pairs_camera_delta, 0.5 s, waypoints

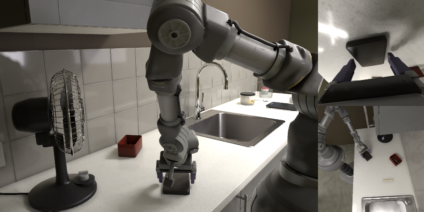R 59 239 878, 7 69 72, -99 0 10, 94. Camera 1365, -2 -97 -22

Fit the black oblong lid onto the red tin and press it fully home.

position x=+0 y=+8 z=+1 rotation rx=+0.0 ry=+0.0 rz=+0.0
